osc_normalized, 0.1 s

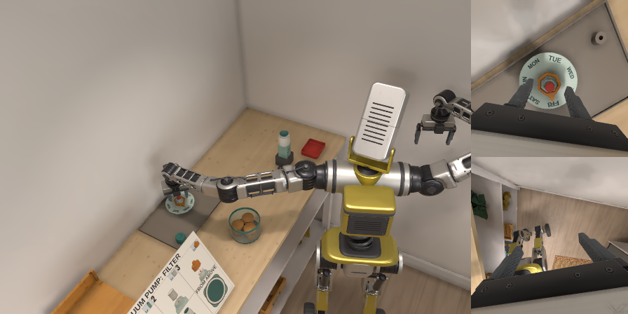R 293 -278 290, 0 0 -100, 0 -100 0, 110. L 122 788 63, 19 7 -98, 36 -93 0, 62. Base. Camera -1112 215 1541, 70 16 -69, 14 -99 -9

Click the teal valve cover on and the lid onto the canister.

[0.000, 0.000, 0.000, 0.000, 0.000, 0.000, -1.00, -0.005, -0.002, 0.037, -0.001, 0.001, -0.029, -0.13, 0.000, 0.000, 0.000]
